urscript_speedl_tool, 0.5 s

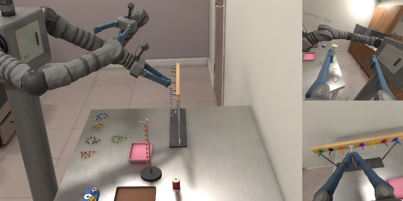R 25 666 1505, 83 56 -4, -5 0 -100, 4. L -229 522 1752, -56 7 -83, -82 -17 54, 124. Camera 871, -3 44 90, 100 6 0

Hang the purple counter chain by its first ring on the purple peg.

speedl(in_tool([-0.009, 0.029, -0.021, 0.00, 0.00, 0.00]), a=5) # right
rq_move(245) # right
speedl(in_tool([0.000, 0.000, 0.000, 0.00, 0.00, 0.00]), a=5) # left
rq_move(0) # left
